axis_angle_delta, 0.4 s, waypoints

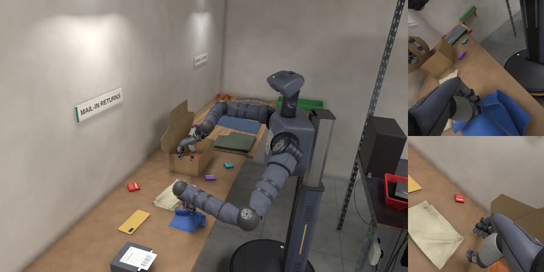R 547 -29 973, 2 0 -100, 99 -13 2, 40, tips 15 19 124, 21 75 125, 4 74 125, -12 75 121, -27 76 110. L 471 231 827, 0 -2 -100, 19 98 -2, 0, tips 15 -37 125, 22 -51 126, 3 -52 126, -13 -47 122, -28 -49 109. Base. Camera 305 1367 1742, 10 -91 -41, -99 -12 3

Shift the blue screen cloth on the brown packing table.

right position: 0.0 0.0 0.0; gripper: 4.0; thumb: 0.0 0.0 0.0; index: 0.0 0.0 0.0; middle: 0.0 0.0 0.0; ring: 0.0 0.0 0.0; little: 0.0 0.0 0.0
left position: 0.0 0.0 -0.3; rotation: -0.70 -0.59 0.40 0.1; thumb: 0.4 -2.9 -1.3; index: -0.2 1.6 -0.7; middle: 0.2 0.7 -0.4; ring: 0.0 -0.3 0.1; little: 0.0 -0.2 0.1
